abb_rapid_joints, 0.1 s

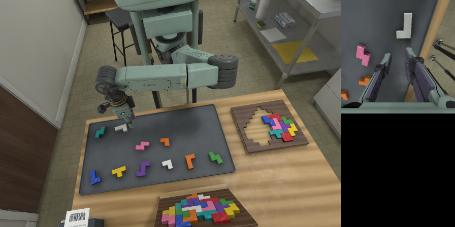R joints -29 111 73 122 63 93 -15, 521 -228 74, -1 1 -100, -99 -14 0, 28. Torso joints 589. Base. Camera 942 -56 704, -56 0 -83, 14 98 -10
MoveAbsJ [-28.6,110.9,72.6,121.6,62.8,93.4,-15.0], vmax, fine, tool0;
g_MoveTo 28.4;
Set_torso [588.7];
Set_base [0.0,0.0,0.0];

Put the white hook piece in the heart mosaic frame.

MoveAbsJ [-17.5,109.4,75.5,116.7,66.3,93.5,-21.5], vmax, fine, tool0;
Set_base [-0.1,0.1,0.0];
